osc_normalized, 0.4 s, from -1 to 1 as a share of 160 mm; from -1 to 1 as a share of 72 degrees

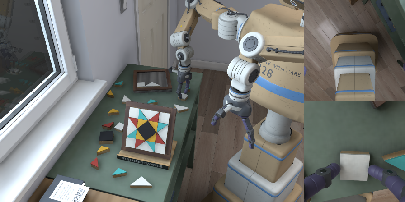R 68 -482 849, 0 0 -100, -96 -26 0, 37, tips 0 -27 146, 0 26 146. L 347 -11 1073, 0 0 -100, 0 -100 0, 126, tips 0 75 146, 0 -74 147. Base. Camera 985 342 1730, -52 -61 -60, -75 66 -3

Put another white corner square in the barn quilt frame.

[0.000, 0.000, 0.000, 0.000, 0.000, 0.000, 0.62, 0.000, 0.054, 0.001, 0.000, -0.039, 0.000, 0.000, 0.000, 0.000, 0.000, 0.000, 0.000, -1.00, 0.000, 0.000, 0.000, 0.000, 0.000, 0.000, 0.000, 0.000, 0.000]
